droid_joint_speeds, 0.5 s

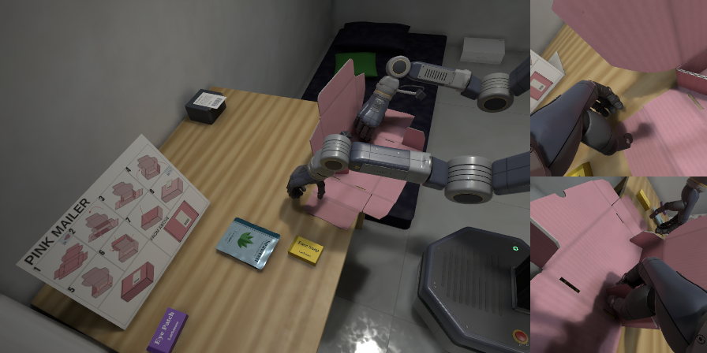R joints 16 35 -22 69 46 -79 -79, 571 -120 800, 23 -3 -97, 18 98 2, 0, tips 20 40 123, 20 53 126, 5 46 122, -11 45 119, -26 47 109. L joints -7 53 22 48 -7 -71 -21, 673 191 828, -15 3 -99, -97 20 15, 44, tips 15 -17 124, 21 -76 125, 4 -76 125, -12 -77 121, -28 -79 109. Torso joints 564. Base. Camera 474 750 1613, 34 -56 -76, -91 -38 -14

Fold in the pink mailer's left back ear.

[0.00, -0.05, 0.00, 0.09, -0.06, 0.03, 0.10, 1.00, 0.000, 0.000, 0.000, 0.000, 0.000, 0.000, 0.000, 0.000, 0.000, 0.000, 0.000, 0.000, 0.000, 0.000, 0.000, 0.01, -0.10, 0.00, -0.03, 0.03, 0.12, -0.02, 0.54, 0.000, 0.000, 0.000, 0.000, 0.000, 0.000, 0.000, 0.000, 0.000, 0.000, 0.000, 0.000, 0.000, 0.000, 0.000, 0.001, 0.000, 0.000, 0.000]
